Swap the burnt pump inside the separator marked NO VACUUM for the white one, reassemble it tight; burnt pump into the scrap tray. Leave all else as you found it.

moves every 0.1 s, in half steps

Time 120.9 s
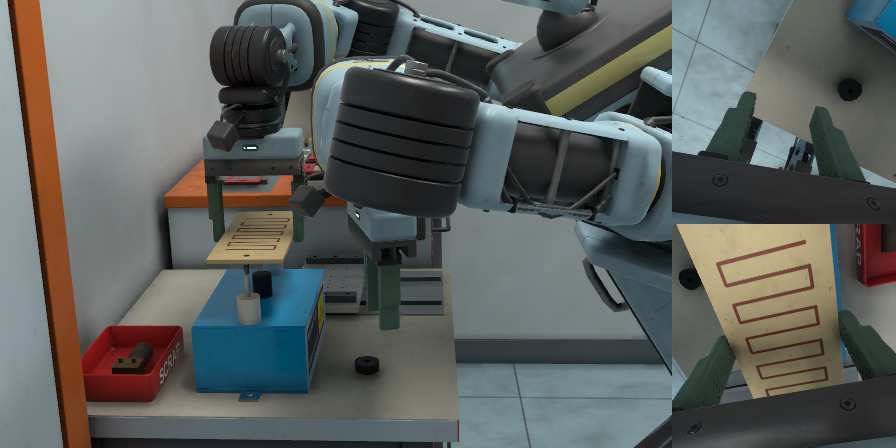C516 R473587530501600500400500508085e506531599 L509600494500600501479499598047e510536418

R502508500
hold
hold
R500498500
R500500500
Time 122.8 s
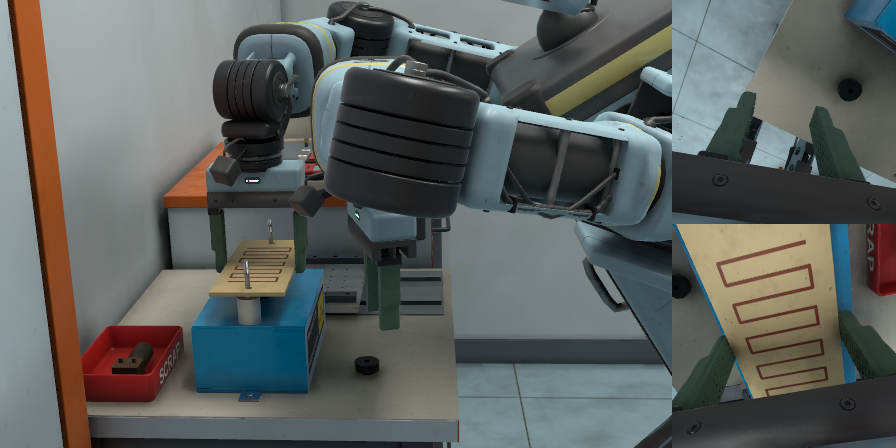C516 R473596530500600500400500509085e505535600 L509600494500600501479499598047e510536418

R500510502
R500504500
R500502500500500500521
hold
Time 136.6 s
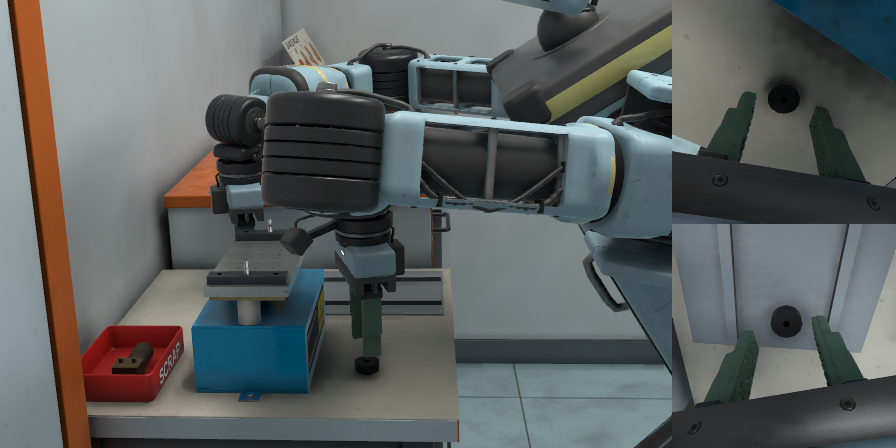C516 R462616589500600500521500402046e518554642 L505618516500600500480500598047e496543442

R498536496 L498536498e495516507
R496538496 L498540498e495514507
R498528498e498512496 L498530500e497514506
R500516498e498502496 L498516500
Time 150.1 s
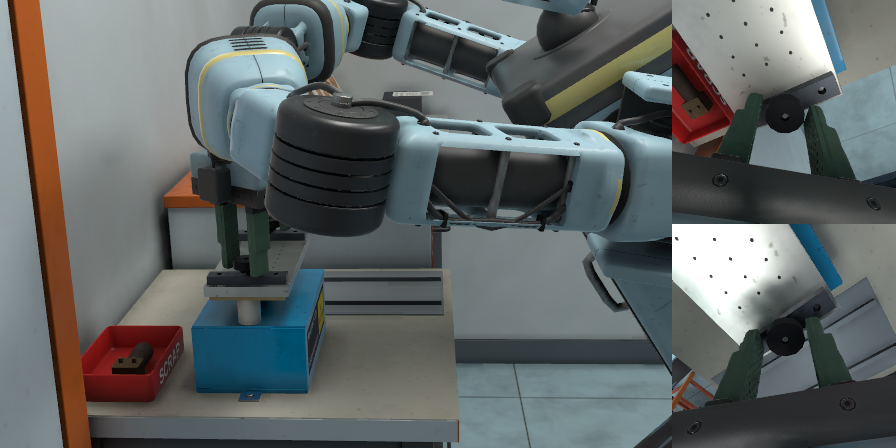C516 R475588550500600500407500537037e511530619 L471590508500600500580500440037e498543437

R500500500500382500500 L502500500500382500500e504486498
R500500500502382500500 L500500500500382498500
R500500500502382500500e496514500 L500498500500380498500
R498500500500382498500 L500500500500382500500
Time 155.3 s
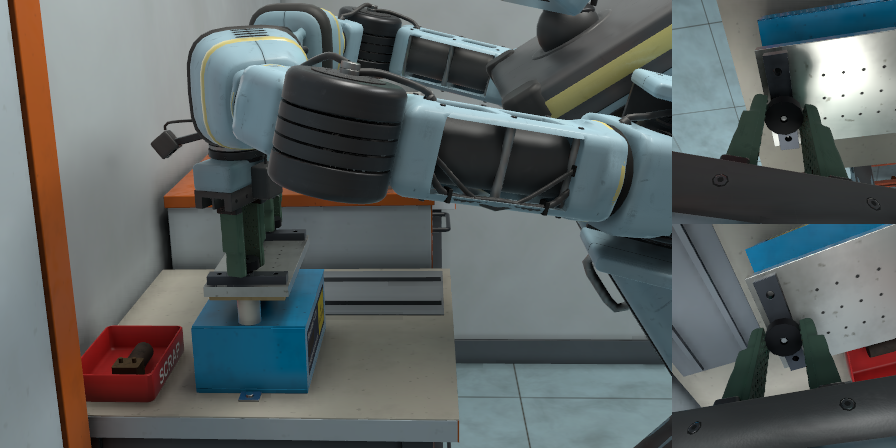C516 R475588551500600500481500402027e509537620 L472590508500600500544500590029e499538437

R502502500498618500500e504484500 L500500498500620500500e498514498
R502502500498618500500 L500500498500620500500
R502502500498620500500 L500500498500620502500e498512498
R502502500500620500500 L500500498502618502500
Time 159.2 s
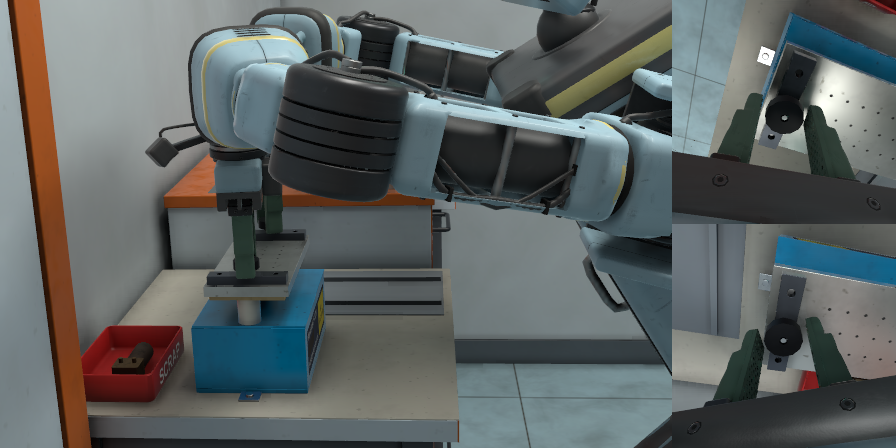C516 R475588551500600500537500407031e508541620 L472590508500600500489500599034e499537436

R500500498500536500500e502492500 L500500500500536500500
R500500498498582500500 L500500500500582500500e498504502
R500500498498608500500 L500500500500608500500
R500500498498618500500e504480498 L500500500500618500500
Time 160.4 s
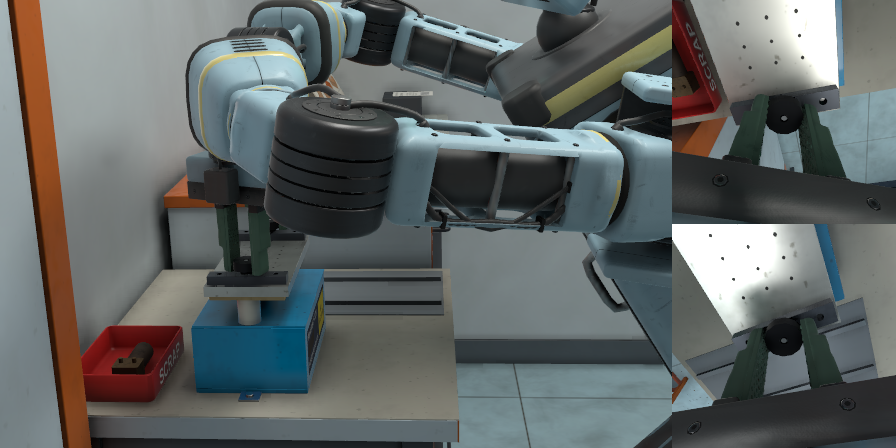C516 R475588551501600500406501534029e510531619 L472590508501600499581499442027e498544437

R500502498498618502500 L500500500502618502500
R500502498500618502500e508476495 L500500500502618502500e500510498
R500502498500616502500 L500500500502616502500
R500502498500602502500 L500500500504602502500
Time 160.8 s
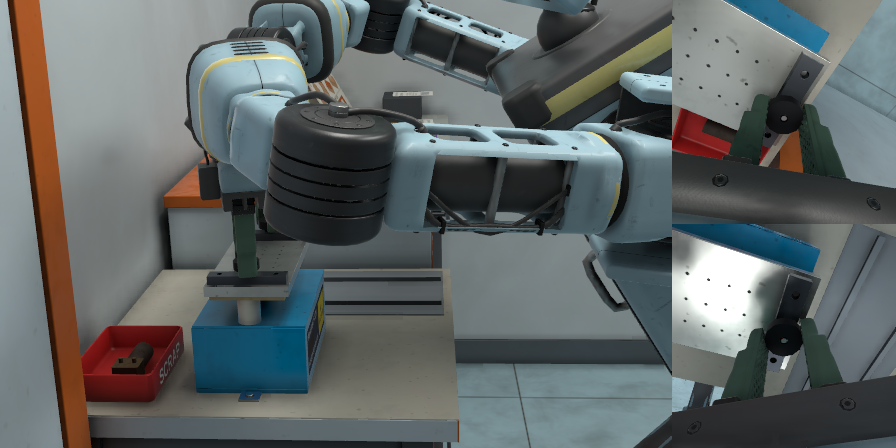C516 R475588550501600500457501590029e512527618 L472590508500600499518499402027e497546437

R500502498500584502510 L500500500504584500510e501506494
R500502498500532502508 L500500500502532500500
R500502498502470500500 L500500500502470500500
R500500500502422500500 L500500500502424500500
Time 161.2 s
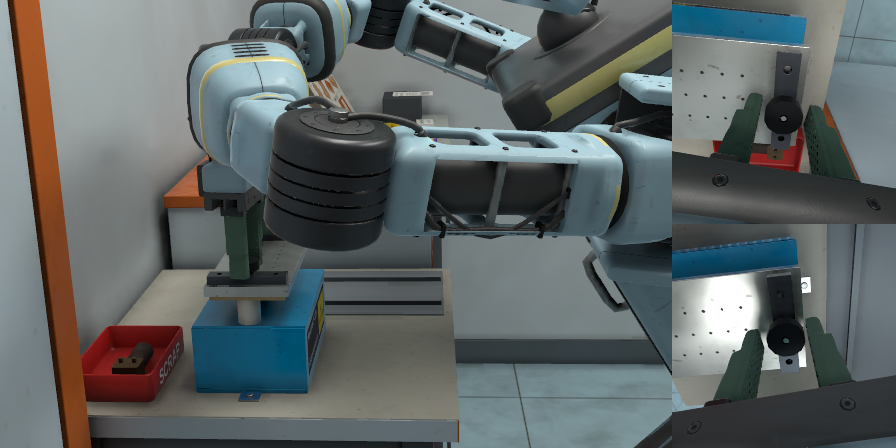C516 R475589550500600500490500600037e512526618 L472590508500600499483499401037e497547437

R500500500500398500500e496514504 L500500500500398500500e502492498
R500500502500390500500 L500500500500388498500
R500498500500388500500 L500500500500388498500e504486498
R500500500500384500500 L500500500500386500500
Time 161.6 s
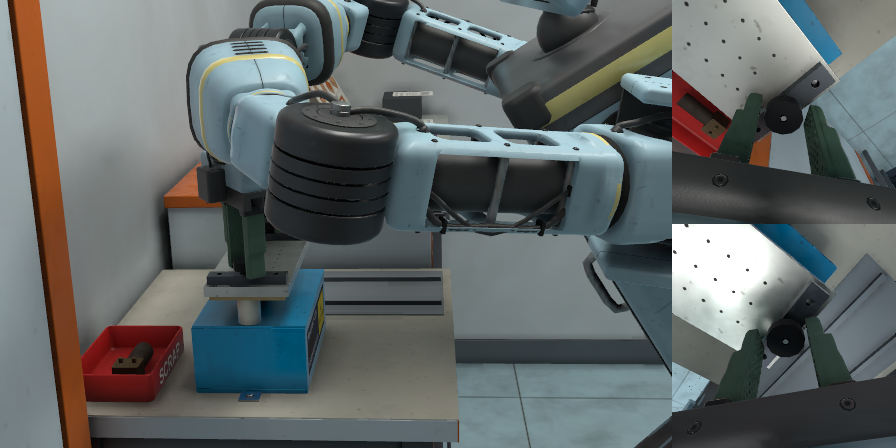C516 R475588550500600500422500562037e511530619 L472591508500600500559500419037e498545437

R500500500502382500500 L500500500500382500500
R500500500502382500500e496516504 L500500500500380498500
R498500500500382500500 L500500500500382498500
R498500502500382500500 L500500500500382500500e502486502
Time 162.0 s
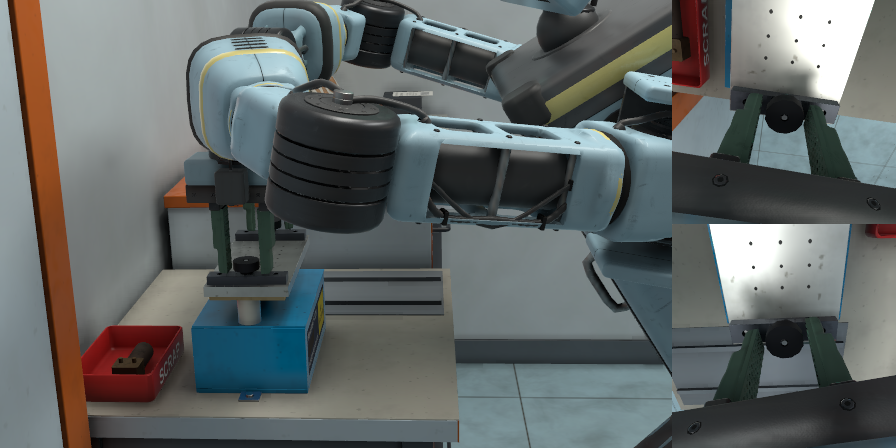C516 R475588550500600500401500489037e509534620 L472590508500600500599500484037e498543436

R500500502500382500500 L500502500500382498500
R500500500502382500500e496512500 L500500500500380498500e504486500
R500500498502380500500 L500500500500380498500
R500500498502380500500 L500498500500382500500
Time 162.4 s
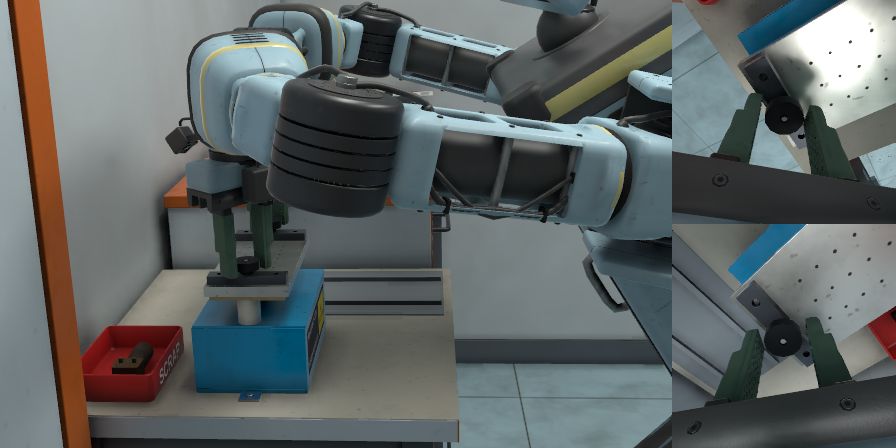C516 R475588550500600500456500410037e508538620 L472590508500600500566500575037e499540436

R500502502502382500500 L500500500500382498500e504484500
R500500500500392500500 L500500500500392498500
R500500500500410500500 L500500500500410500500
R500500500502456498463 L500500500500454500463
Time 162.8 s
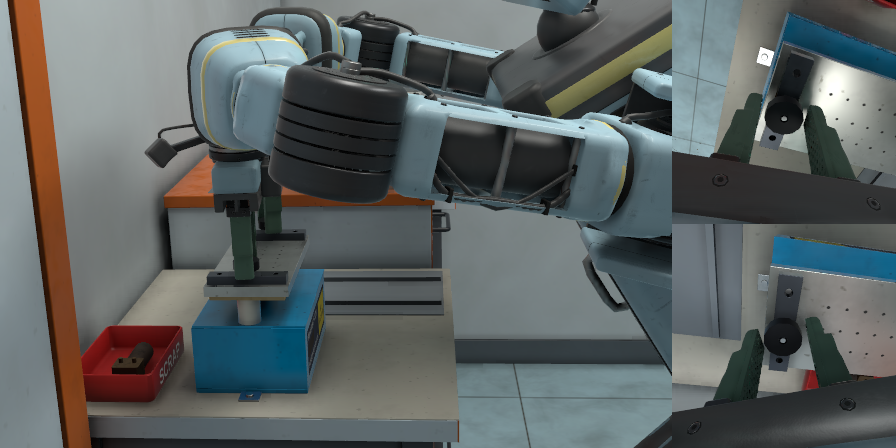C516 R475589551500600500534500406037e508541620 L472591508500600500492500600037e499538436

R500500500500518500500e502488498 L500500500500518500500
R500500500500570500500 L500500500500570500500e498508500
R500500498498602500500 L500500500500602500500
R500500498498616500500 L500500500500616502500e498508500
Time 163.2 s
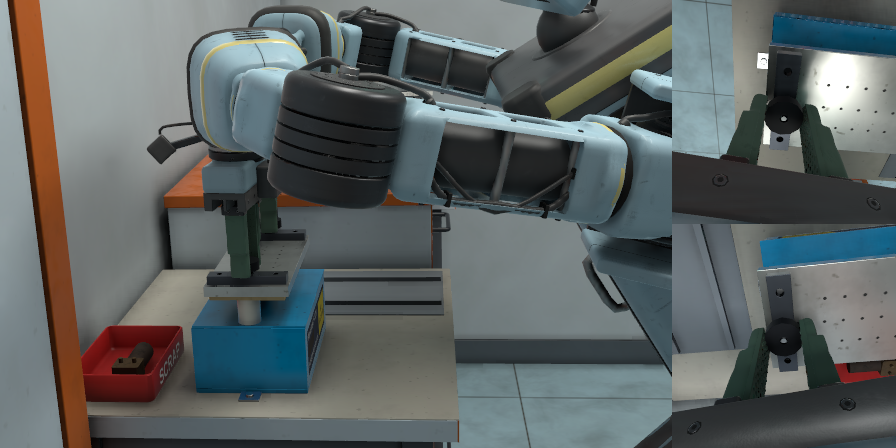C516 R475589551500600500494500400027e508539620 L472590508500600500532500595029e499539436

R502500498498618500500 L500500500500620502500
R502500498498618500500 L500500500500620502500
R502500498498618500500 L500502500500618502500e498508500
R502500498498620502500 L500502500500618502500
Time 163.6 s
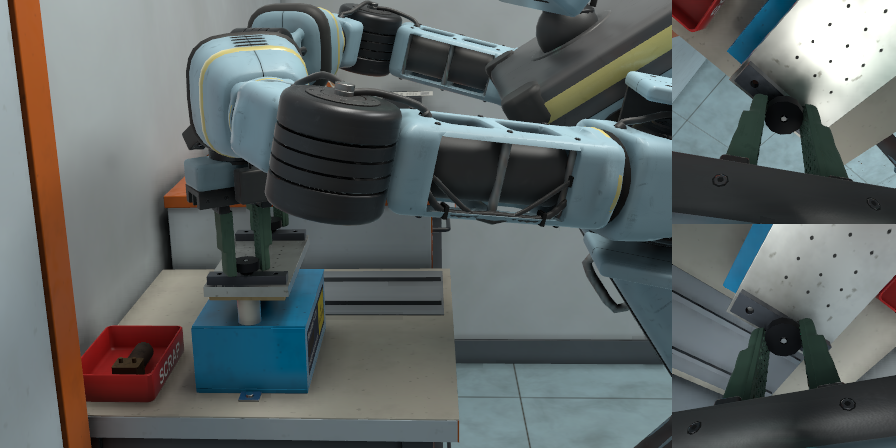C516 R475589551501600500418501442027e509536620 L472591508500600500594500534029e498541437

R502500496498620502500e506478497 L500502498500618502500
R500500496498618502500 L500502498500620502500
R500500496498618502500 L500502498502620502500e498510500
R500500496498618502500 L500502500502618502500
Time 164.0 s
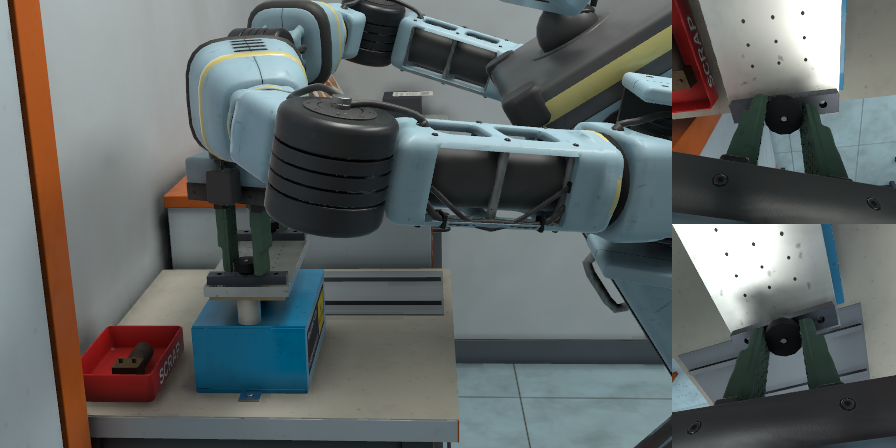C516 R475589551501600500404501528027e510532619 L472591508501600499585499448029e498544437

R500502496498616502500 L500502500502616502500
R500502496498614502500e508478497 L500502500502614502500e500508498
R500502496500612502500 L500502500502614502500
R500502496500606502500 L500502500502608502500
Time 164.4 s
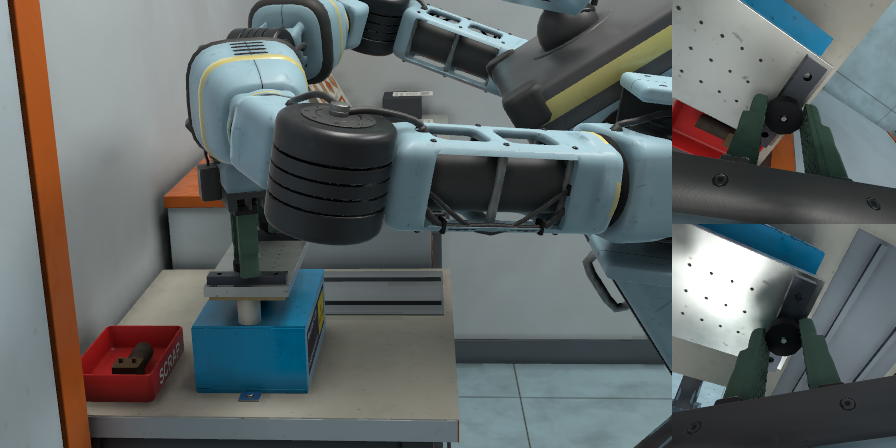C516 R475589550501600500459501591027e511528618 L472591508500600499516499401029e497546437

R500502498500592502500 L500502500502592502500e500506498
R500502498500568502500 L500502500502568502500
R500502498500534502500 L500502500502534500500
R500502498500510502500 L500502500502510500500
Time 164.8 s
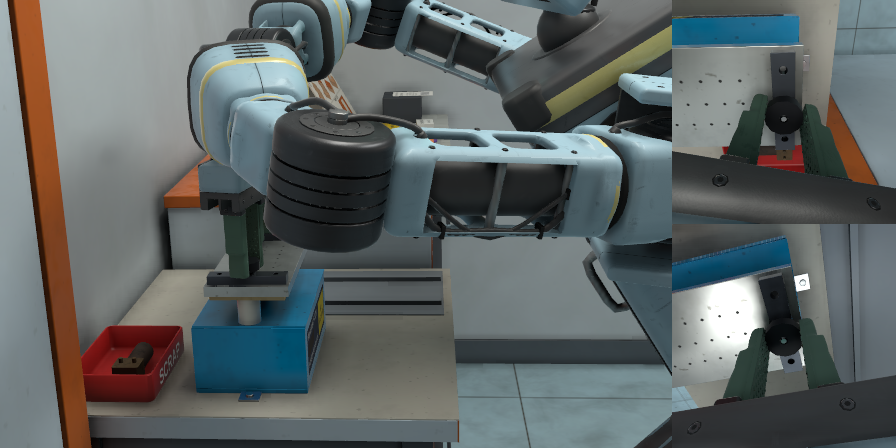C516 R475589550501600500507500600027e512525618 L472591508500600499467499406029e497547437

hold
hold
R500500498500468502510 L500502500502468500510
R500500498500434502500 L500502500502434500508
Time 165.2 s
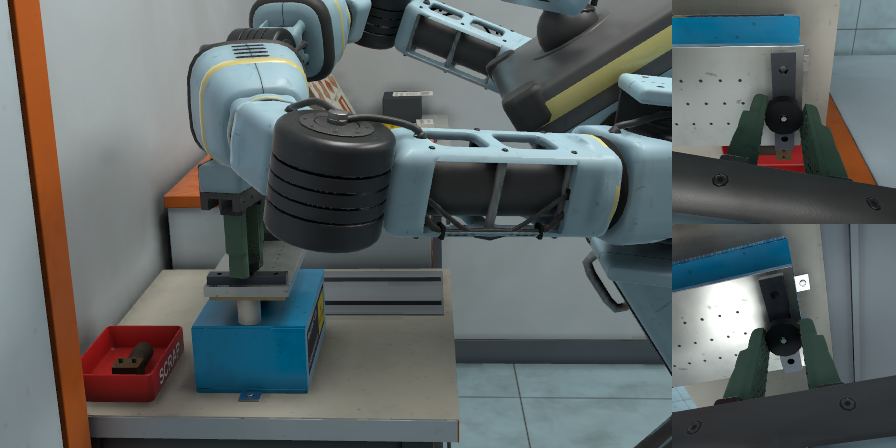C516 R475589550501600500500500600032e512526618 L472591508500600499473499404029e497547437

R500502498502408502500e496512502 L500502500502408500500e504492496
R498500500502394500500 L500502500502394500500
R500500500500388500500 L500502500502386500500
R498500500500388500500 L500500500502384498500e506490495
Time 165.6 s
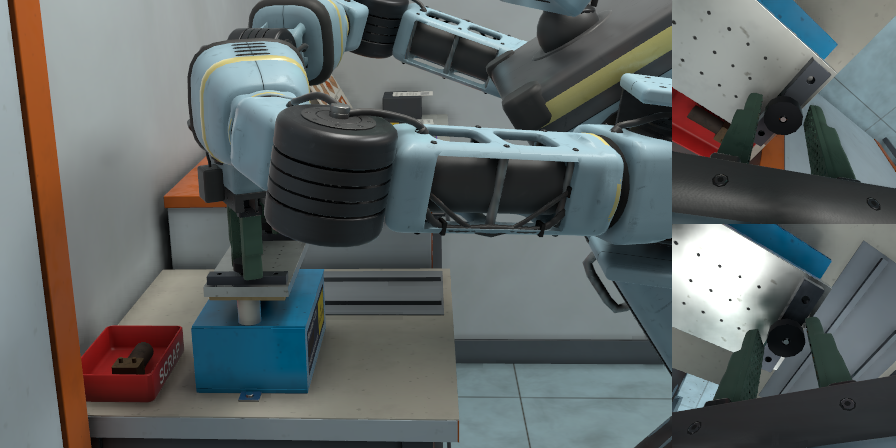C516 R475589550500600500431500573037e511530619 L472591508500600500546500411037e497546437

R500500502500386500500 L500500500500384498500
R500500500500382500500e496512502 L500498500500384500500
R500500500500380500500 L500500500500382500500
R500500500502382500500 L500500500500380498500e502490500
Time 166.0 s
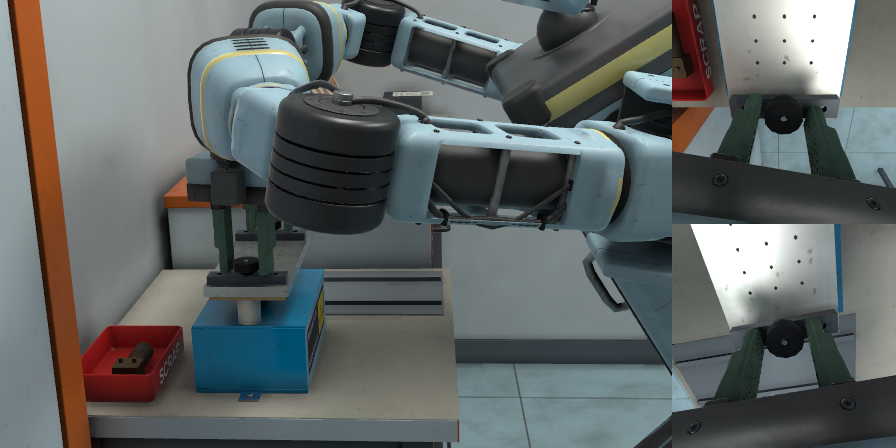C516 R475588550500600500400500493037e510533620 L472591508500600500598500480037e498543436

R500502502502382500500 L500502500500380498500
R498500500500382500500 L500498500500382500500e504486498
R500500500500382500500 L500498500500382500500
R500500500502380500500 L500500500500380498500e502488502
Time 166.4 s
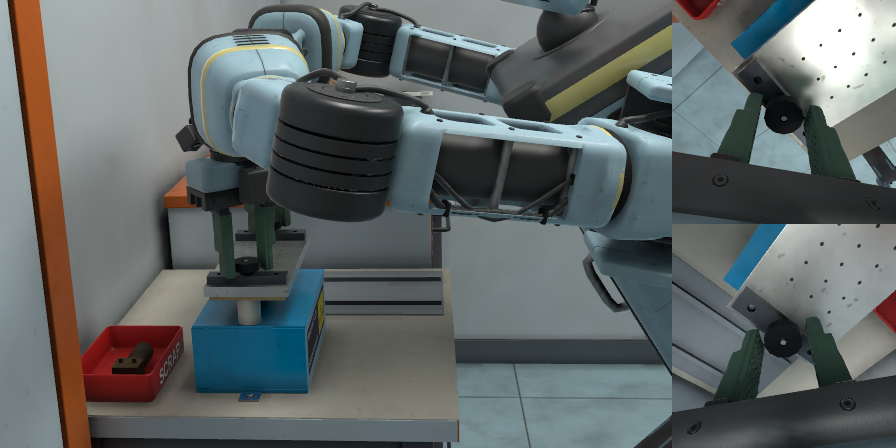C516 R475589550500600500442500418037e509538620 L472591508500600500577500564037e499541436

R500500500502380500500e498510500 L500500500500382498500
R500500500502382500500 L500500500500384498500
R500498500500396500500 L500500500500396500500e504484500
R500500500500418500463 L500500500500418500463
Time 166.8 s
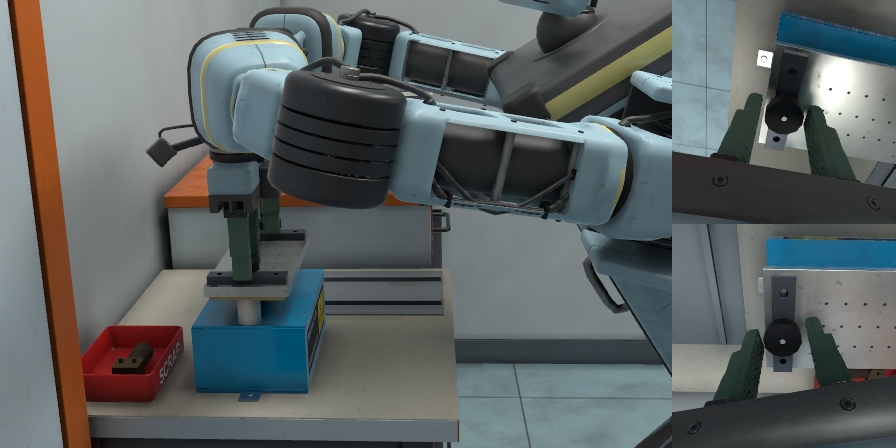C516 R475589550500600500524500403037e508540620 L472591508500600500503500600037e499538436

R500500500500474500500 L500500500500474500500
R500502500500538500500 L500500500500536500500
R500502498500582500500 L500500500500582500500
R500502498500606498500e502484498 L500500500500606500500e498508502
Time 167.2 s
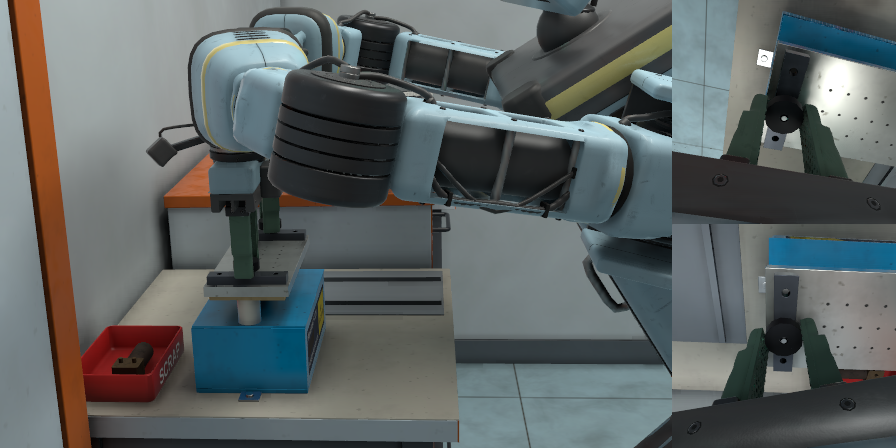C516 R475589551500600500509500400029e508540620 L472591508500600500518500598029e499539436

R500502498498616500500 L500500500500616502500
R500502498498620500500 L500500500500620502500
R500502498498620500500 L500500500500620500500e498514498
R500502498498620500500e504482498 L500500500500620500500
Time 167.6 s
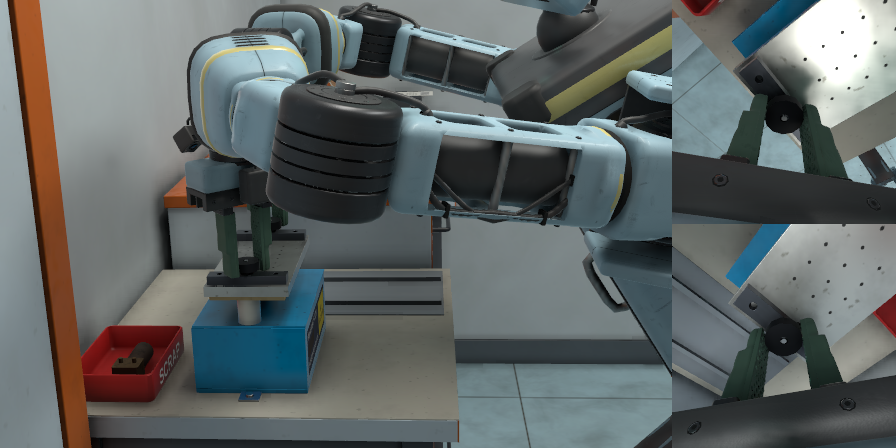C516 R475589551500600500428501431029e509537620 L472591508500600500588500548029e498542436

R500502498498618502500 L500500500500618502500
R500502498498618502500 L500500500500618502500e498510500
R500502498498618502500 L500500500500618502500
R500502498498620502500e506480497 L500502500500620502500e498508500
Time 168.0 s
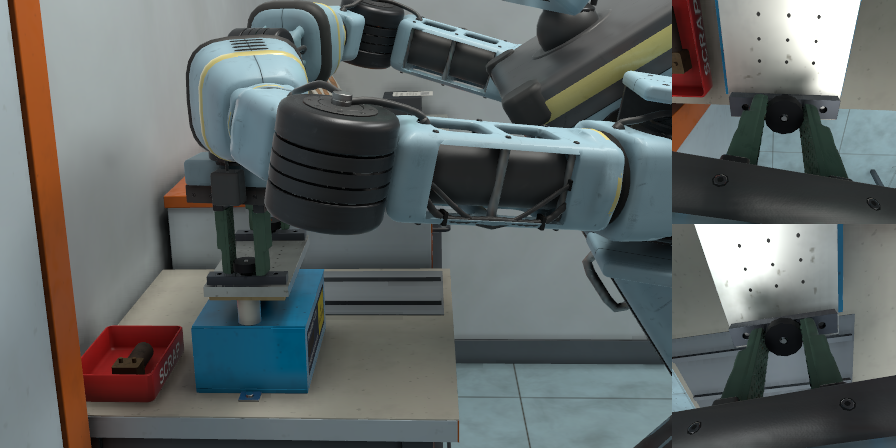C516 R475589551501600500401501512029e510533619 L472591508500600499593499462029e498544437

R500502498498618502500 L500502500502618502500
R500502498500614502500 L500502500502614502500
R500502498500612502500e505478493 L500502500502614502500e498508498
R500502498500614502500 L502502500502614502500
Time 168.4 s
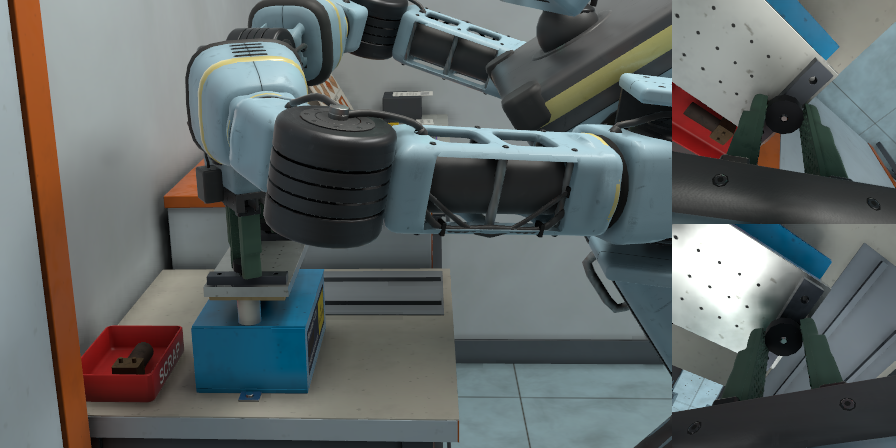C516 R475589550501600500445501584029e511529619 L471591508500600499530499405029e497546437

R500502498500604502500 L502502500502604502500
R500502498500586502510 L502502500502588500510e500506498
R500502498500548502508 L502502500502540500508
R500502498500498500500 L500500500502480500500
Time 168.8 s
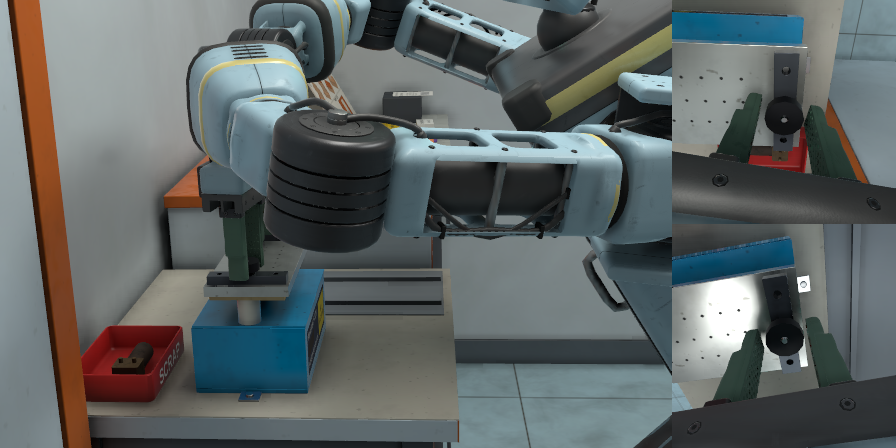C516 R475589550500600500503500600038e512526618 L472591508500600500472500404039e497547437

R500500500500462500500 L500500500500434500500
R500500500500446500500 L500500500500406500500e502490498
R500500500500438500500 L500500500500396500500
R500500500500436502500 L500498500500394500500
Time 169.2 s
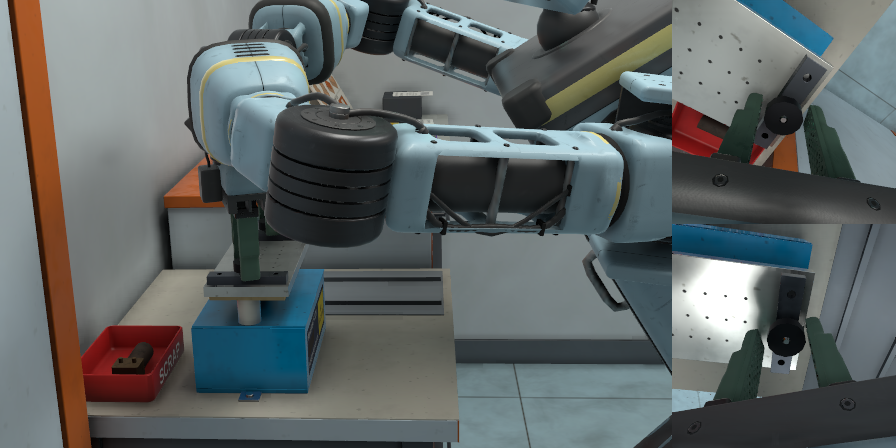C516 R475589550500600500467501594037e511528618 L472591508500600500534500406037e498546436

R500500502502442502500e500504502 L500500500500404498500e502492500
R500500500502454500463 L500500500500420498464
R500500500500482500500 L500500498500458500500
R500498500498516500500 L498500500500506500500
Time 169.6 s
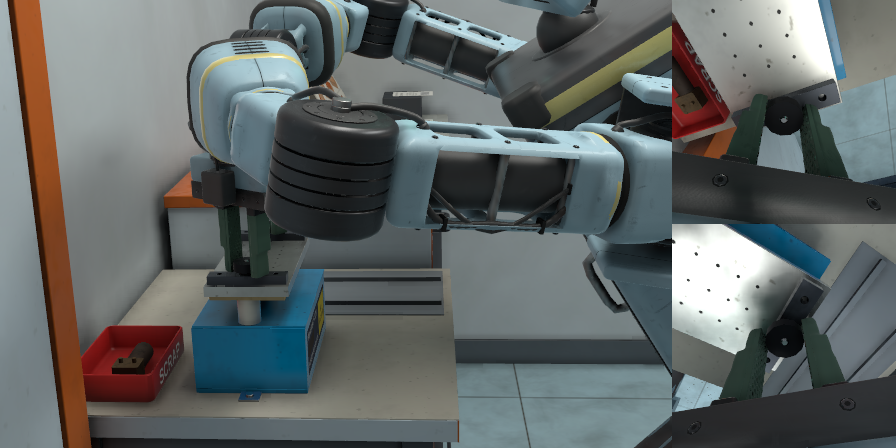C516 R475589550500600500440500580029e511529619 L472591508500600500579500438029e498545436

R502498498500542500500 L500500498500540500500
R502498498500556498500 L500500498500556502500
R502498498498564500500 L500500498500564502500e500500500
R502500498500566500500 L500500498500566500500
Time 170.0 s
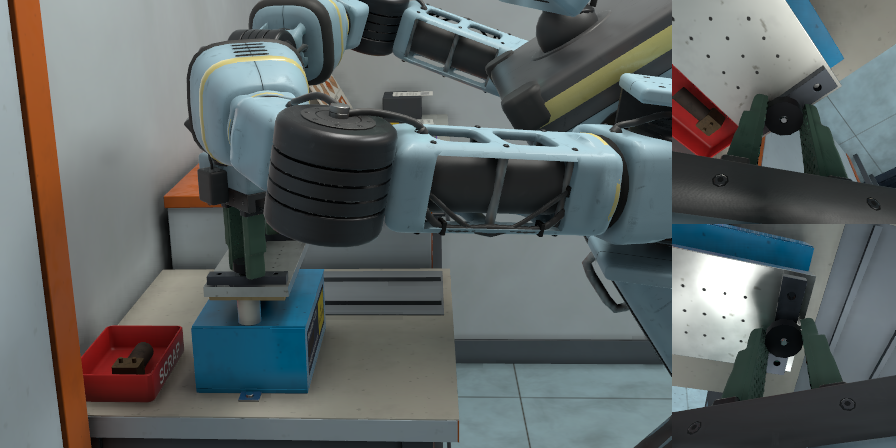C516 R475589550500600500473500596028e511528618 L472591508500600500551500414028e498546437

R502500498500564500500 L500500500500562500500
R502500498500560500500e506484495 L500500500500558500500
R502500498500548500500 L500500500500546502500
R502500498500534500500 L500500500500530502500
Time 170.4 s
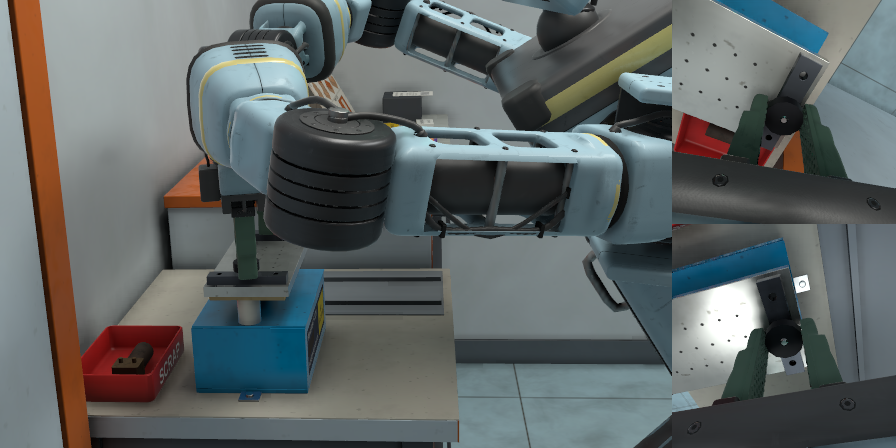C516 R475589550500600500514500599028e512525617 L472591508500600500511500401028e497547437

R502498498500524500500 L500500500500522500500
R502498498500520500500 L500500500500518500500
R502498498498520500500 L500500500500518500500
R502498498498520500500 L500500500500518500500
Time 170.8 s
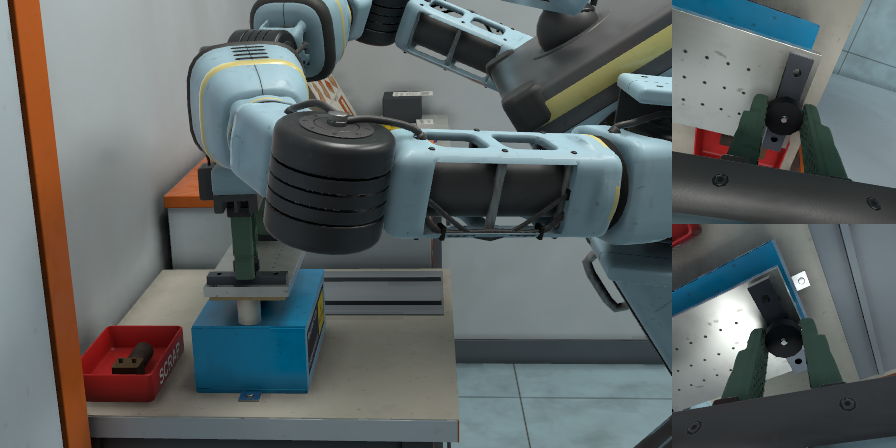C516 R475589550500600500530500596028e512524617 L472591508500600500496500400028e497547437

R502498498500520500500 L500500500500518500500e502496496
R500498498500520500500 L500500500500518500500
R500498500500520500500 L500500500500518500500
R498498500500520500500 L500500500500518500500
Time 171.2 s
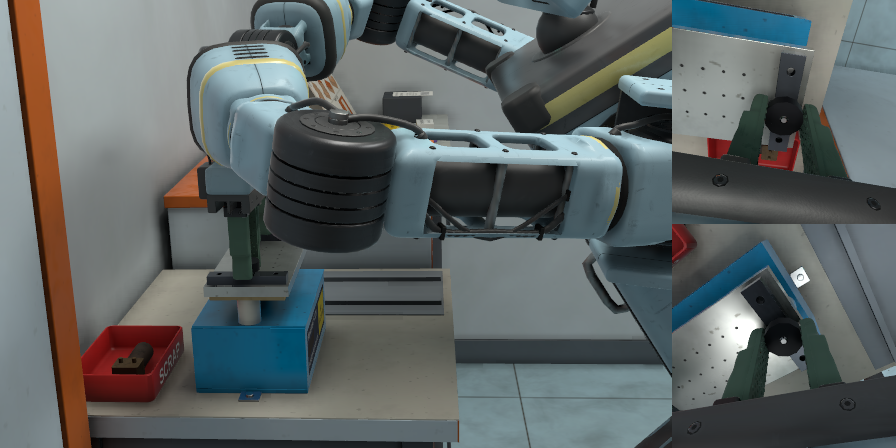C516 R475589550500600500543500590028e513524617 L472591508500600500482500402028e497547437

R500500500500518500500 L500500500500518500500
R500500500500518500500 L500500500502518500500
R500500500500528500500e504486496 L500500500502528500500
R500500500500544500500 L500500500500544500500
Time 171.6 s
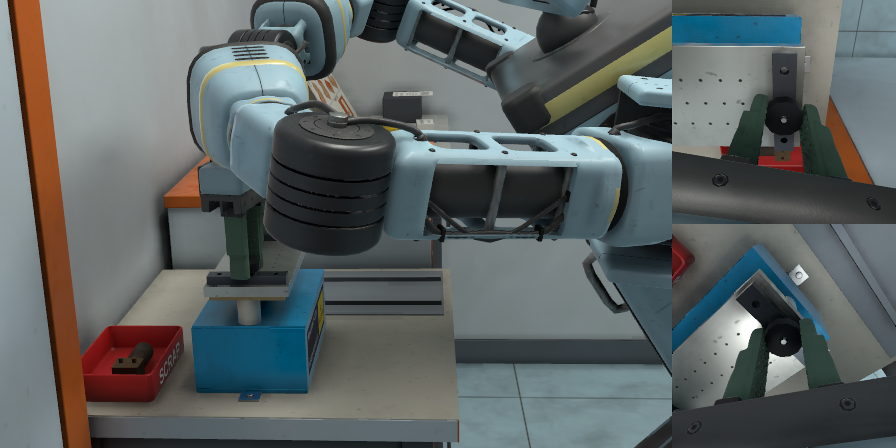C516 R475589550500600500557500582027e513522616 L472591508500600500466500406028e497547437

R500500500500540500500 L500500500500538500500
L500500500502518500500
hold
R500500500500502500500
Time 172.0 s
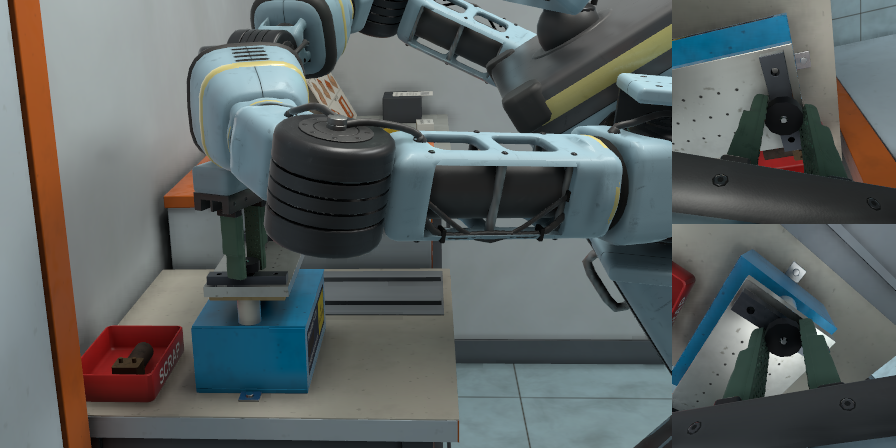C516 R475589550500600500570500571027e514521616 L472591508500600500450500413028e497548437

hold
R500500500500502500510 L500500500500500500510
R500500500500486500500 L500500500500484500509
R500500500500462500500 L500500500500462500500
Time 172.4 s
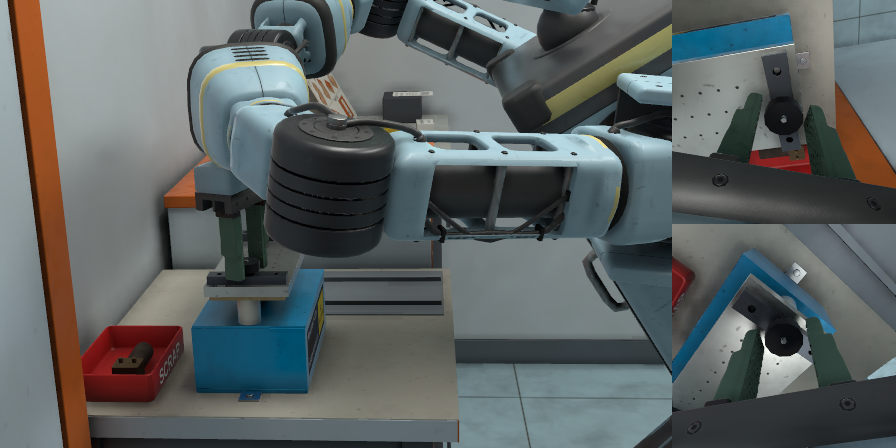C516 R475589550500600500564500576037e513521616 L472591508500600500458499409037e497548437

R500500500500438500500 L500500500502438500500e502492498
R500500500500420500500 L500500500500420498500
R500498500500410500500 L500500500500410498500
R500500500500408498500 L500500500500408500500e500492500
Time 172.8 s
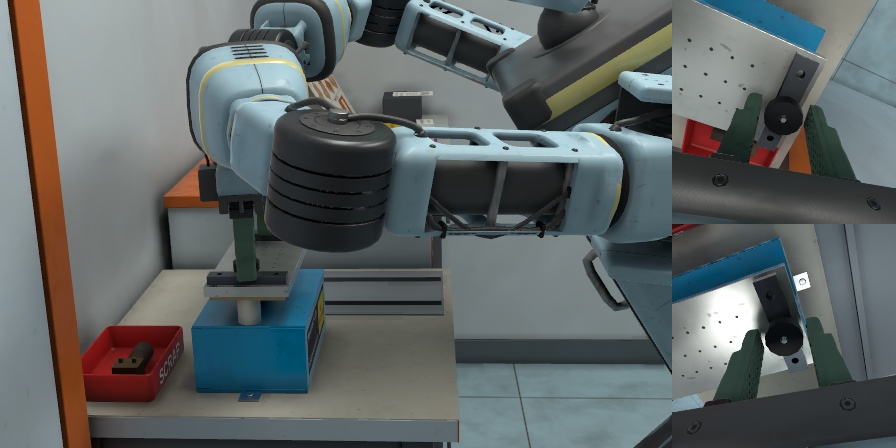C516 R475589550500600500509500600037e512525618 L472591508500600500517500401037e497547437

R500500500500408500500 L500500500500408500500
R500500498500408500500e496514504 L500498500500408500500
R500500498500418500500 L500498500500416500500
R500502500502432500463 L500500500500430498463
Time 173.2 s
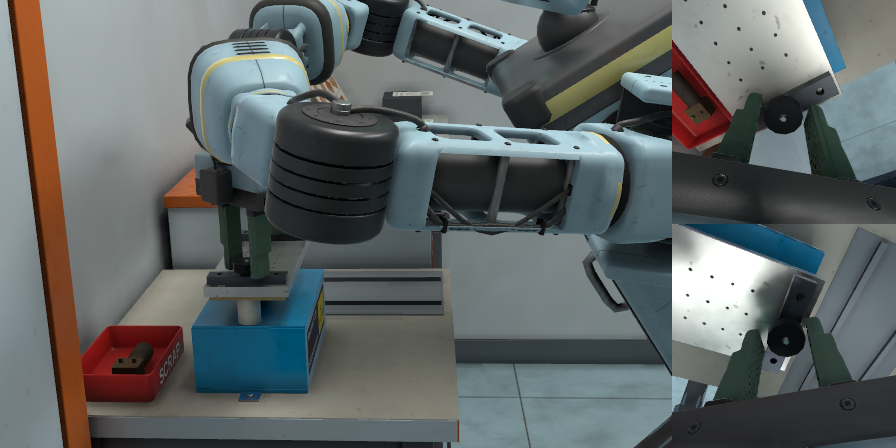C516 R475589550500600500448500585036e511528618 L472591508500600500573500432037e498545436

R500500500500454500500 L500502500500454498500
Le502490500
R502498498500496500500
L500500500500500500500
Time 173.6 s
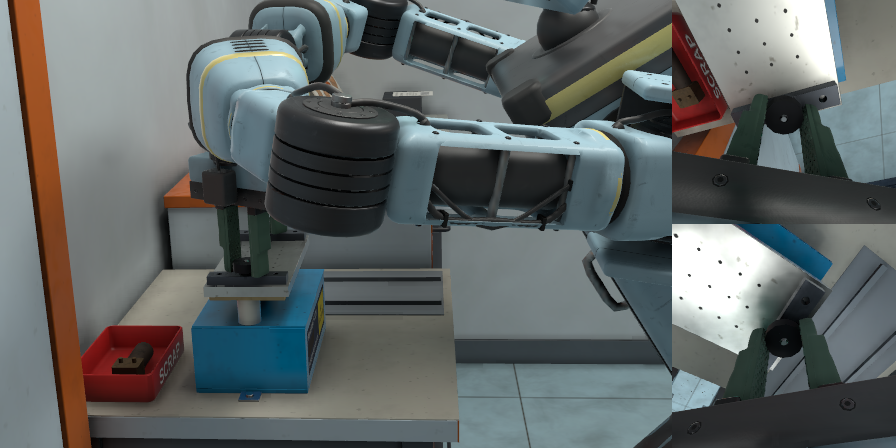C516 R475589550500600500435500576027e511530619 L472591508500600500582500443029e498544436

hold
hold
R502498498500522500500 L500500500500522500500
R502498498500544500500 L500500500500544500500
R502498498500554500500 L500500500500550500500
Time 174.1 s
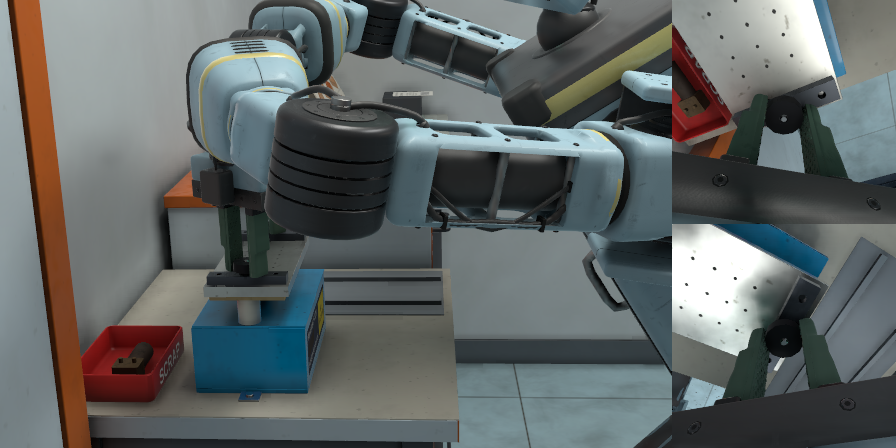C516 R475589550500600500447500585027e511529619 L472591508500600500572500430029e498545436

R502498498500552500500 L500500500500548502500
R502498498500540500500 L500500500500536502500
R502498498500528500500 L500500500500524500500
R502498498500522500500 L500500500500518500500
